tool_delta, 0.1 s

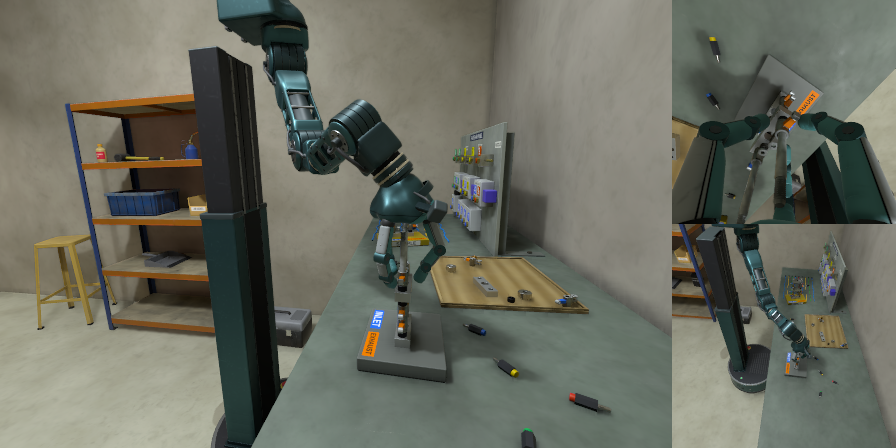R 100 189 494, 0 100 4, -98 -1 20, 40, tips 0 -28 152, 24 14 153, -24 14 152. Base. Camera 342, -1 20 98, 100 3 0

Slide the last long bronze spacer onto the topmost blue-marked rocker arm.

R500500493500500500501t500500500i500500500m500500500 B500500500
